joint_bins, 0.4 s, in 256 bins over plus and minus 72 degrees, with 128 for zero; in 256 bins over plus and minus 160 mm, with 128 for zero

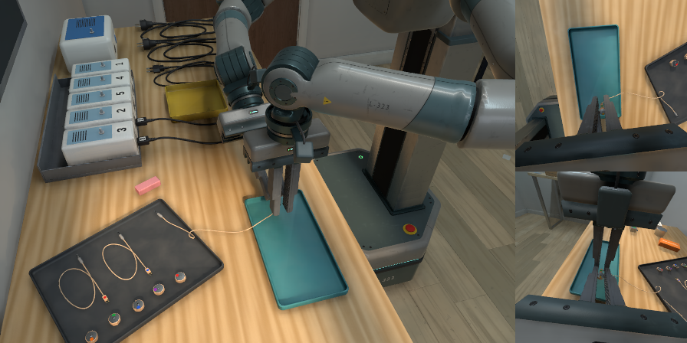R joints 66 -16 -83 67 83 -39 156, 508 453 61, -8 83 -55, 100 9 0, 15. L joints 62 75 -64 111 82 -91 129, 505 484 54, 2 0 -100, 100 7 2, 14. Torso joints 649. Camera 673 958 605, -19 -71 -68, -97 26 0

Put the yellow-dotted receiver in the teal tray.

128 128 128 128 128 128 128 1 131 130 130 127 131 124 126 27 128
